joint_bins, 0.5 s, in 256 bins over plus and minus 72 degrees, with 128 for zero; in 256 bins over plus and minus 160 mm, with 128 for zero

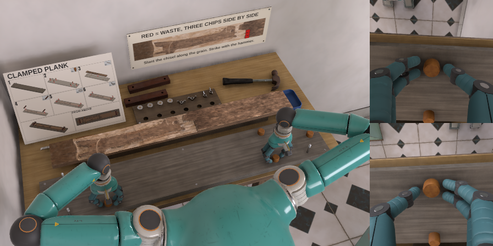R joints 111 115 -80 142 100 -78 -37, 339 -332 17, 1 -1 -100, 0 100 -1, 36, tips 0 -27 145, 12 26 146, -12 26 146. L joints 127 114 -95 142 -80 80 143, 337 327 19, 0 1 -100, 1 100 1, 37, tips 0 28 145, 12 -26 146, -12 -25 146. Torso joints 327. Base. Camera -474 304 1376, 61 -20 -77, -30 -95 0

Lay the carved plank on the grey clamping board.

139 130 143 122 147 110 125 139 128 112 128 128 144 128 128 144 128 138 130 143 122 147 146 124 141 128 143 128 128 112 128 128 111 128 128 128 128 128
